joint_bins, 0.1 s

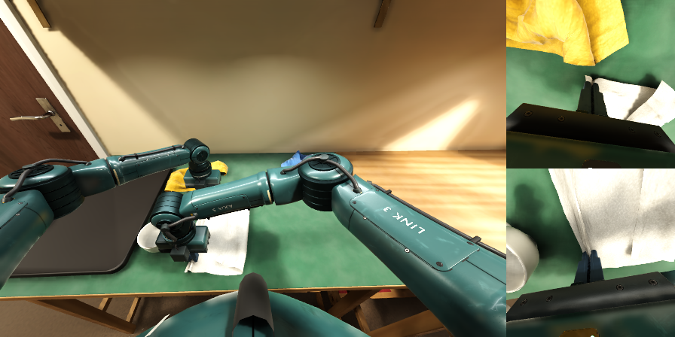R joints 80 -16 -104 79 -97 76 96, 326 166 815, 0 1 -100, 0 -100 -1, 2. L joints 76 30 -91 75 80 -79 -134, 539 168 814, 0 1 -100, -1 -100 -1, 2. Torso joints 374. Base. Head 0 40. Camera 114 0 1311, 77 0 -64, 0 -100 0

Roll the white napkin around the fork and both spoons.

130 131 130 133 128 128 130 0 130 126 128 129 128 124 130 0 128 128 128 128 128 128
